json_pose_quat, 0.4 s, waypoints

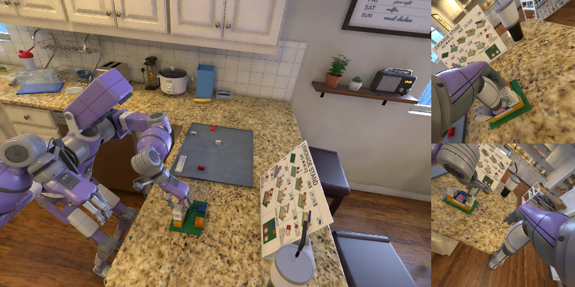R 382 -335 245, 0 0 -100, 100 0 0, 96, tips 15 -12 123, 21 106 124, 4 106 125, -13 107 122. L 571 -159 107, 1 0 -100, -99 -11 -1, 25, tips 14 -27 124, 23 -67 125, 6 -67 125, -10 -43 56. Base. Camera 781 -641 782, -15 80 -58, 97 24 8
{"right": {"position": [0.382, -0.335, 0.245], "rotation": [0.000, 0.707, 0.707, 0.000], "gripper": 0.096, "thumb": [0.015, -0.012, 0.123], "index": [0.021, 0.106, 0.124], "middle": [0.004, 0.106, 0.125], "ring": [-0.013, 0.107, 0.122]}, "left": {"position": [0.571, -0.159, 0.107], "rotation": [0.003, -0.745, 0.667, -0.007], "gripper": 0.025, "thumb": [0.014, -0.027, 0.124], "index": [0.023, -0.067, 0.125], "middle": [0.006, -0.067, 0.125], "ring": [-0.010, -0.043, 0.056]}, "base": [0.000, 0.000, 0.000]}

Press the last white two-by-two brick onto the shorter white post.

{"right": {"position": [0.381, -0.334, 0.245]}, "left": {"position": [0.573, -0.158, 0.095], "rotation": [-0.003, -0.744, 0.668, -0.012], "gripper": 0.011, "thumb": [0.018, -0.064, 0.108], "index": [0.021, -0.048, 0.119], "middle": [0.005, -0.048, 0.117], "ring": [-0.010, -0.042, 0.056]}}
